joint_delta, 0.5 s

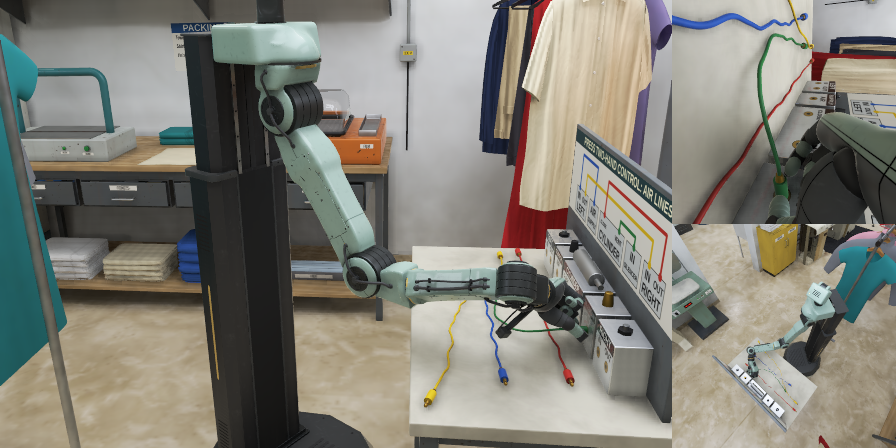R joints -4 27 80 57 -87 -133, 694 235 47, 63 46 -62, -59 81 0, 15, tips 23 32 130, 23 80 131, 8 53 82, -13 51 72. Torso joints 575. Base. Camera 1097 -961 707, -64 69 -34, 74 67 -2

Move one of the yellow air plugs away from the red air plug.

R481473579485495611499t500500500i500500499m500500507r500497508 B500500500
